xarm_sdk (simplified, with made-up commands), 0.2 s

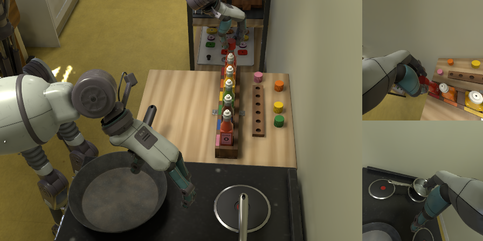R 805 -245 324, 0 0 -100, 100 0 0, 119, tips 21 -14 152, 30 130 154, 6 130 155. L 590 461 184, 0 0 -100, -37 -93 0, 25, tips 22 -34 153, 34 -79 155, 9 -79 155. Base. Camera 1191 -673 1084, -42 56 -71, 83 55 -5
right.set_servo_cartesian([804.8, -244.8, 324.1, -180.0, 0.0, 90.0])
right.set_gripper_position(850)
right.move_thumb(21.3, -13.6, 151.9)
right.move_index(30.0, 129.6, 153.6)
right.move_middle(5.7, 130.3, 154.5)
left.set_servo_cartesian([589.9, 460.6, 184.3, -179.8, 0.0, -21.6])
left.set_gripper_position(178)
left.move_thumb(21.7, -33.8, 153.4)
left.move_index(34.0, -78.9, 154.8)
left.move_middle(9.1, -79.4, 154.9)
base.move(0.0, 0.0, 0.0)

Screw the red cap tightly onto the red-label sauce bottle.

right.set_servo_cartesian([805.0, -244.6, 324.5, -180.1, 0.0, 90.0])
right.move_index(30.0, 129.5, 153.6)
right.move_middle(5.7, 130.2, 154.5)
left.set_servo_cartesian([589.7, 460.8, 183.8, -180.1, -0.2, -33.0])
left.set_gripper_position(63)
left.move_thumb(22.6, -44.6, 150.5)
left.move_index(32.9, -72.4, 153.0)
left.move_middle(9.1, -75.7, 152.9)
base.move(0.1, 0.0, 0.0)
